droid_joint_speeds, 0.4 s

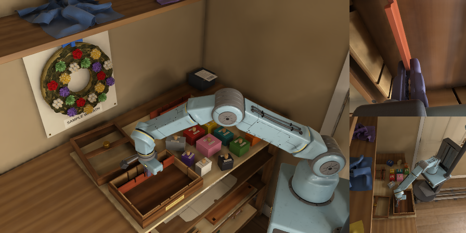R joints -21 55 -11 72 -5 63 108, 672 169 65, -1 1 -100, -89 46 1, 4. Torso joints 529. Camera 243 956 1015, 29 -74 -60, -93 -37 0

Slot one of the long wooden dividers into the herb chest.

[0.00, 0.04, 0.00, 0.01, 0.03, -0.06, 0.01, 1.00, 0.000]
